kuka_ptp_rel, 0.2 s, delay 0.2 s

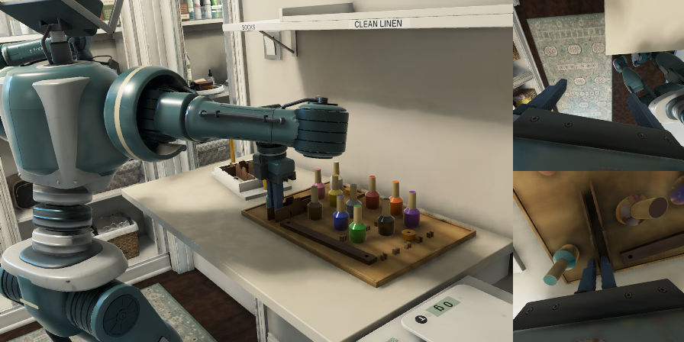R joints 63 83 -76 134 -101 84 77, 300 -316 40, -1 -1 -100, -44 -90 1, 10. L joints 145 74 -119 133 -63 98 -162, 290 282 231, 0 0 -100, -64 -77 0, 110. Torso joints 403. Base. Camera -594 -876 483, 78 53 -32, 54 -84 -8

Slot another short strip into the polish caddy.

R: PTP_REL {A1 -0.02, A2 0.33, A3 0.02, A4 0.40, A5 -0.32, A6 -0.30, A7 0.16}
R: GRIP(0.2)
